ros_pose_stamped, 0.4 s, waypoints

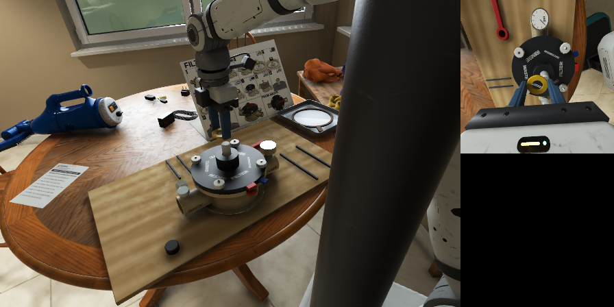R 223 510 206, -1 1 -100, -41 -91 -1, 43. Base. Camera -214 145 529, 64 51 -57, 56 -82 -10
pose: {position: {x: 0.2229, y: 0.5101, z: 0.2061}, orientation: {x: -0.978, y: 0.207, z: 0.005, w: 0.005}}
gripper: {position: 0.0427}
base: {forward: 0.0000, left: 0.0000, turn_left: 0.000}

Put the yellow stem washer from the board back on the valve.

pose: {position: {x: 0.2154, y: 0.4948, z: 0.1987}, orientation: {x: -0.977, y: 0.212, z: 0.004, w: 0.003}}
gripper: {position: 0.0311}
